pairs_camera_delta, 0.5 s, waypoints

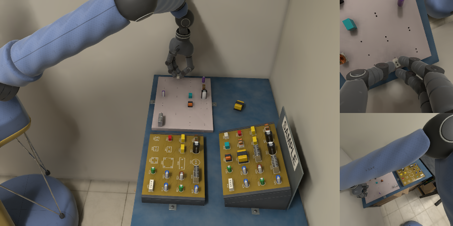R 41 -182 1523, -7 74 67, -87 -38 33, 3, tips 0 -14 176, 15 13 179, -15 9 177. Base. Camera 928, 0 -74 -67

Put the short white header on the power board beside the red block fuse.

position x=+0 y=-6 z=-10 rotation rx=-0.1 ry=+0.0 rz=+0.0 grip=-2 thumb thumb_x=+0 thumb_y=+1 thumb_z=-1 index index_x=+0 index_y=-3 index_z=-1 middle middle_x=+0 middle_y=+0 middle_z=+0 | base forward=+0 left=+0 turn_left=+0.0
